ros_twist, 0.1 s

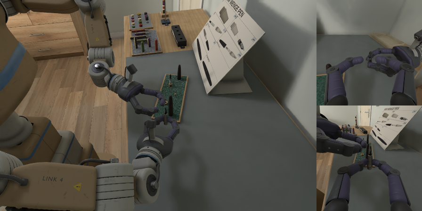R 583 -31 113, 20 95 -25, 98 -20 4, 7, tips 0 -11 146, 0 13 146. L 574 -11 143, 87 -46 -20, -40 -87 28, 26, tips 0 22 130, 0 -21 131. Base. Camera 601 -396 560, -7 69 -72, 100 5 -5

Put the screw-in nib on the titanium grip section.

right_twist: {linear: {x: 0.000, y: 0.000, z: 0.000}, angular: {x: 0.00, y: 0.00, z: 0.00}}
right_gripper: {position: 0.000}
right_thumb: {thumb_x: 0.000, thumb_y: 0.000, thumb_z: 0.000}
right_index: {index_x: 0.000, index_y: 0.000, index_z: 0.000}
left_twist: {linear: {x: -0.076, y: 0.051, z: 0.071}, angular: {x: 0.00, y: 0.00, z: 0.00}}
left_gripper: {position: 0.026}
left_thumb: {thumb_x: 0.000, thumb_y: 0.000, thumb_z: 0.000}
left_index: {index_x: 0.000, index_y: 0.000, index_z: 0.000}
cmd_vel: {linear: {x: 0.000, y: 0.000}, angular: {z: 0.00}}
